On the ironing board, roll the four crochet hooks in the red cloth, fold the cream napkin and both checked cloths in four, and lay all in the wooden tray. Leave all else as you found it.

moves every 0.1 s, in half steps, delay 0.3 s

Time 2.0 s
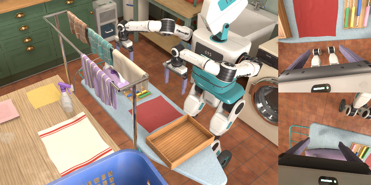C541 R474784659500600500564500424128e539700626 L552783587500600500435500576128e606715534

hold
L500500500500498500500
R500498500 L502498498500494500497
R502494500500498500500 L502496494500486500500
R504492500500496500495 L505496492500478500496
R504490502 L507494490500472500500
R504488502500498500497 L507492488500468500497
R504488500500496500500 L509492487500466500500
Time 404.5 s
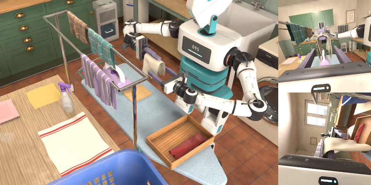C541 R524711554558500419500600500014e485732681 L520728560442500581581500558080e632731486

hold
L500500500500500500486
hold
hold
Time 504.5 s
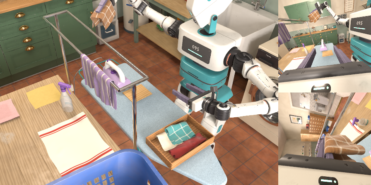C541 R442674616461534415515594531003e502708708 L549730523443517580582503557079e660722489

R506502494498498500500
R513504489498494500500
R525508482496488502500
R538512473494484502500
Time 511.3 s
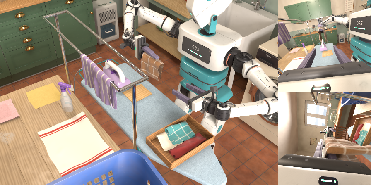C541 R522711556558500419500600500016e489697685 L549730523443517580582503557079e660722489

L476492532508500503500
L467492540510500503500e476500492
L463492543510500505500
L461490545510498505500
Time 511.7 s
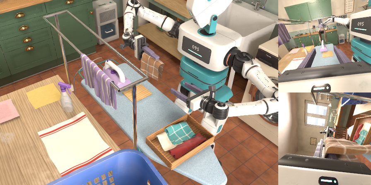C541 R522711556558500419500600500016e489697685 L547730525443516581582503558079e658723488

L463492545510498503500
L463494547508500503500
R500500500 L463496547506500502500
L463498547504500502500
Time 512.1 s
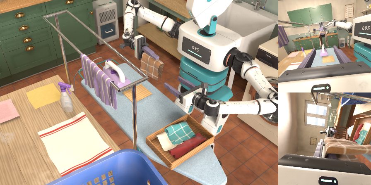C541 R522711556558500419500600500016e489698685 L538728535442508581582501558079e652724487

L465498548504498502500
L465498548
L467498548502500502500
L469500544
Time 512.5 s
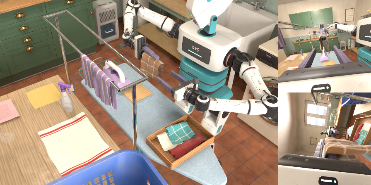C541 R522711556558500419500600500016e489698685 L530727546442503582582500558079e644726485

L473500536
L482500525502500500500
L491500515
L496500506
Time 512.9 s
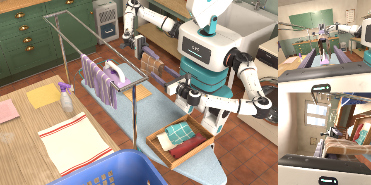C541 R522711556558500419500600500016e489698685 L522726556442501582582500558079e635728485

hold
hold
L500500500500500500484
hold
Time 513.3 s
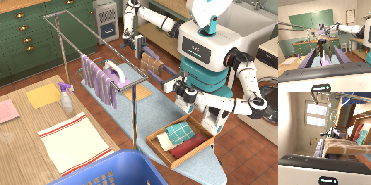C541 R522711556558500419500600500016e489698685 L520726560442500582582499558079e631728485

hold
hold
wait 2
L500500500500500500483
hold
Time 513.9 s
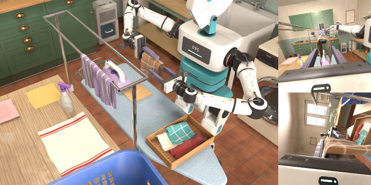C541 R522711556558500419500600500016e489698685 L520726560442500582582499558063e631728485

hold
hold
L500500500500500500490
L500500500500500500490
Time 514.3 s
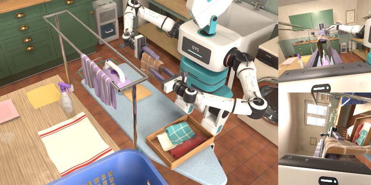C541 R522711556558500419500600500016e489698685 L520726560442500582582499558046e631728485

L500500500500500500490
L500500500500500500490
L500500500500500500490
hold
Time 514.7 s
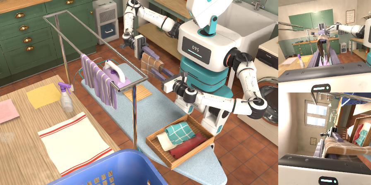C541 R522711556558500419500600500016e489698685 L520726560442500582582499558036e631728485

L500500500500500500504
hold
L500500500500500500490
L500500500500500500490
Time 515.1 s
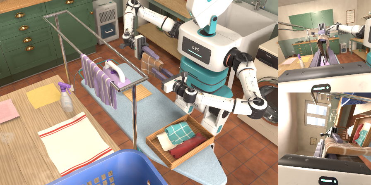C541 R522711556558500419500600500016e489698685 L520726560442500582582499558030e631728485

L500500500500500500490
L500500500500500500492
hold
hold
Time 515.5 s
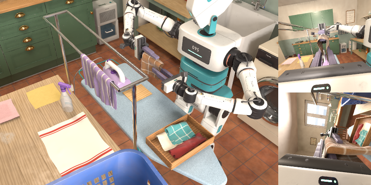C541 R522711556558500419500600500016e489698685 L520726560442500582582499558020e631728485

L500500500500500500493
L500500500500500500493
L500500500500500500495
hold
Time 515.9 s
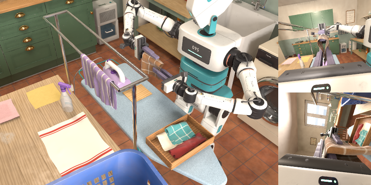C541 R522711556558500419500600500016e489698685 L520726560442500582582499558004e631728485

hold
hold
hold
hold
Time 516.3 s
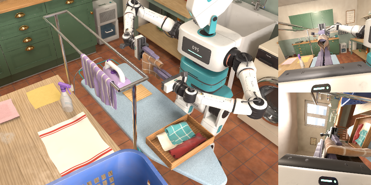C541 R522711556558500419500600500016e489698685 L520726560442500582582499558003e631728485

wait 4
R496498506
R491498511500500500506
R482500523
R476498534498500500508
R469500546
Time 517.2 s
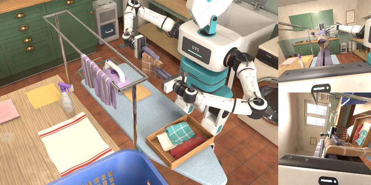C541 R522711557558500419500600500016e489698685 L520726560442500582582499558003e631728485

R462500553500500500500
R460500555
R462500553
R467500548
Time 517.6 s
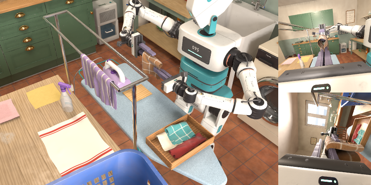C541 R517711564558500418500600500024e492700692 L520726560442500582582499558003e631728485

R473502540502500500503 L500500500498500500500
R478502531 L500506498488500493500
R484500525 L500510496481498487500
R486500521 L499514492477498484500
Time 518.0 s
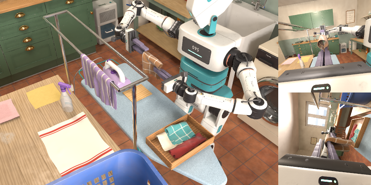C541 R508711576558500418500600500024e496706701 L520726560442500582582499558003e631728485

R487500519 L499518488475500484500
R489500517 L497520486473500484500
R489500515 L495522482475500484500
R491500513 L495524480475500482500
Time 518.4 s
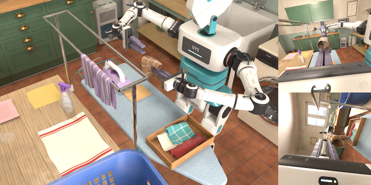C541 R504711582557500418500600501027e499710704 L520728559442514580581500559003e631719485

R491500511 L496526478475500482500
R493498510 L496526478475498484500
R496498506 L493524479475498484500
L493524481473500484500
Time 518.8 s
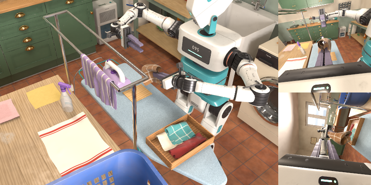C541 R502711585558501418500600501027e500712706 L519733555446537576581501558003e628708486

L493524481473500484500
L491526479475498486500
R500500500 L492526477475498486500
L490526477473498486500
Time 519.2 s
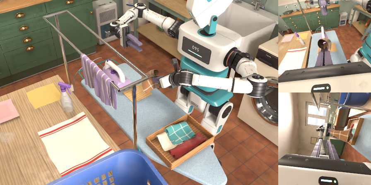C541 R501711587558501418500600501027e500713706 L518739550451557566581502558003e624698489

L488528477473498486500
L488530477473498486500
L488530477473498488500
L488530477473498488500
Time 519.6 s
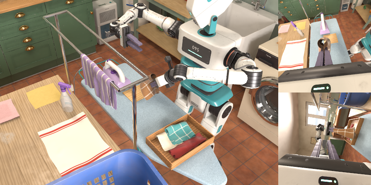C541 R501711586558501418500600501027e500713706 L516744546458574553581504559003e617689494

L488530475473498486500
L486530475473498486500
L486532477475496488500
L486536477473496490500
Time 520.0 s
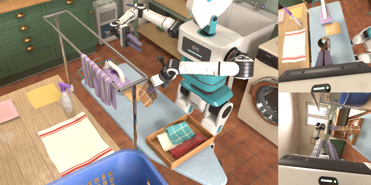C541 R501711587558501418500600501027e500713706 L513751540466587536581508558003e609682500

L486536477473496490500
L486538477472496492500
L486542477472496492500
L485540479474496492500
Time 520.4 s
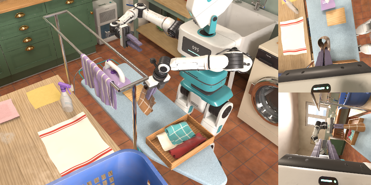C541 R501711587558501418500600501027e500713706 L510759535474595516580512558003e599678508

L487534483478496494500
L491524487484498497500
L495514492490498497500e483494519
hold
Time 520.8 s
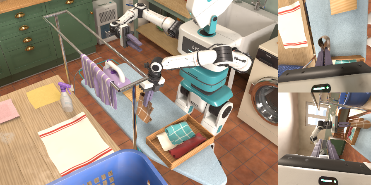C541 R501711587558501418500600501027e500713706 L507767530481598496580518558003e589677517

L500502500
hold
hold
hold
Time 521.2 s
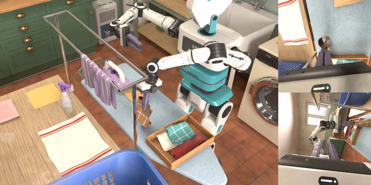C541 R501711587558501418500600500027e500712706 L505771528483598488579521557003e584677521

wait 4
Le503510488
Le504526472
R500500500 L500502500e503540462
Le503546460
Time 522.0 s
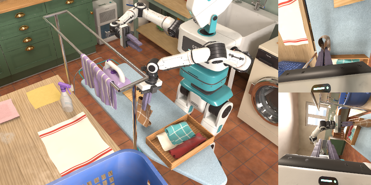C541 R501711587558501418500600501027e500712707 L505771528483598488579521557003e584677521

Le505548462
Le502552466
L500500500e500556470
Le500552476
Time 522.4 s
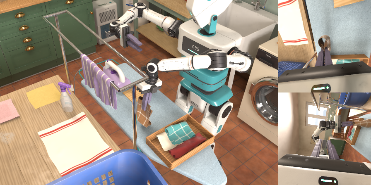C541 R501711587558501418500600501027e500712707 L505771528484598488579520557003e585685514

L498502498498500502500e501542482
L498506500498500504500
L498512502496502506500
L498520500493502512500
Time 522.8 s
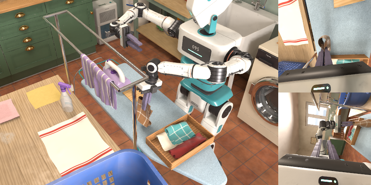C541 R501711587558501418500600501027e500712707 L505771528484598488579520557003e585697507

L500528500491500515500
L500532500489500515500
L500532502487500517500
L502534506489502517500e507550480
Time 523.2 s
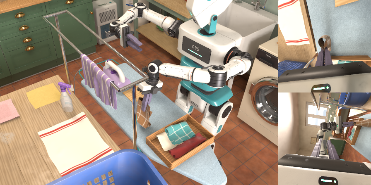C541 R501711587558501418500600500027e500712707 L505774528478596485579527556003e586700505

L505534508489502515500e510620469
Re498502500 L512532507489500515500e514646473
L516528505489498515500e521634489
L519528509489500515500e522618502
